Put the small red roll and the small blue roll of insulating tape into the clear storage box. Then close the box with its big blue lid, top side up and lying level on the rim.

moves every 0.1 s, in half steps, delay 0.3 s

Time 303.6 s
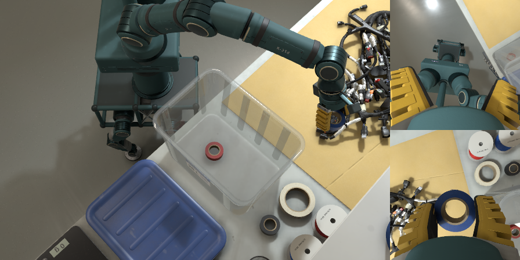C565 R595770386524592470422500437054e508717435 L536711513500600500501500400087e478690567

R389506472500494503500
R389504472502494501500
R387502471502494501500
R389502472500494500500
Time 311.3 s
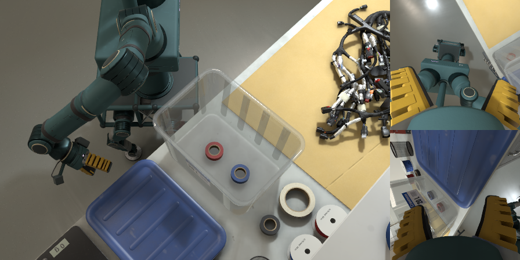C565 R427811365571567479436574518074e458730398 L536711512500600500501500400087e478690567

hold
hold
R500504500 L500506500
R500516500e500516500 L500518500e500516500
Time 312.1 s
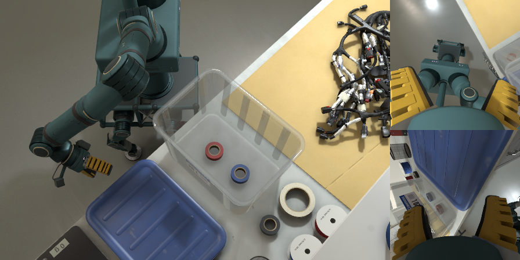C565 R427815364571567479436574519074e458733397 L536714513500600500501500400087e478691568

R500546500e500544500 L500546500e499542502
R500542500e500542500 L500542500e500542500
R500540500e500542500 L500540500e500542500
R500540500e500540500 L500540500e500542500
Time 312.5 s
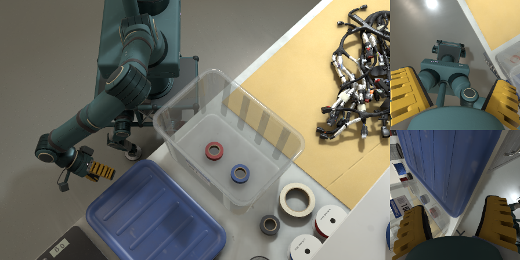C565 R427826364571567479436574519074e458743396 L536724512500600500501500400087e477700568

R500540500e500540500 L500540500e500542500
R500542500e500542500 L500540500e500542500
R500538500e500538503 L500538500e501542498
R500528500e501532506 L500528500e504542495
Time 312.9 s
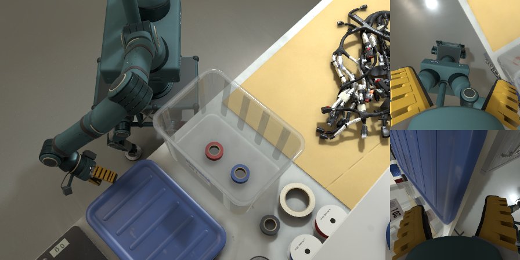C565 R427835364571567479436574519074e458751396 L536733512500600500501500400087e477709568

R500514500e501518506 L500514500e502528497
Re500504503
hold
hold
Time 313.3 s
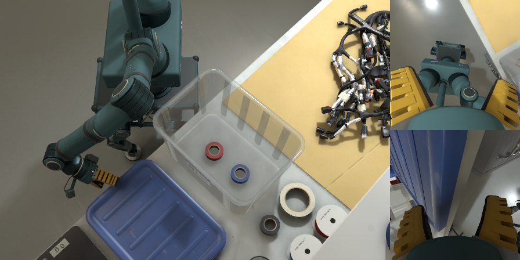C565 R427841364571567479436574519074e458759397 L536740512500600500501500400087e478718568

hold
R500514500
R500526500
R498528503
R494520508
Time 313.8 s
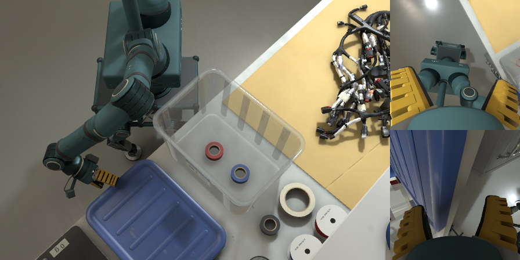C565 R427841364571567479436574519074e458760397 L536740512500600500501500400087e478719567

R484510518
R473506527
R465504534500500500500
R463504537
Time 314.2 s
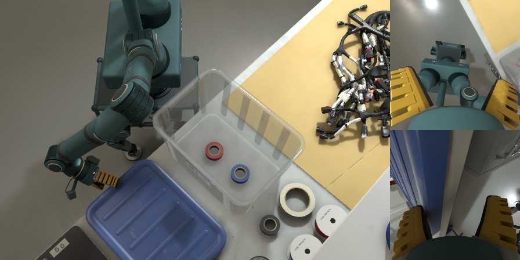C565 R427846365571567479436574519076e457763396 L536740512500600500501500400087e478719567

R463504537
R469502532
R479492522
R490478510
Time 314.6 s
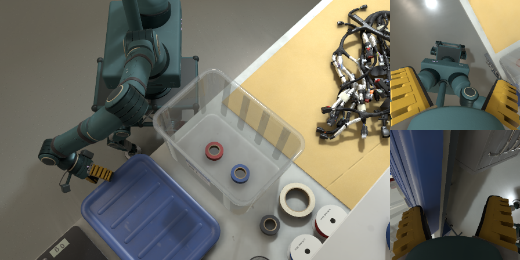C565 R420846371572566478436575519076e452764395 L536740513500600500501500400087e478719567

R494450505e494450528
R494428508
R491422508
R492436507
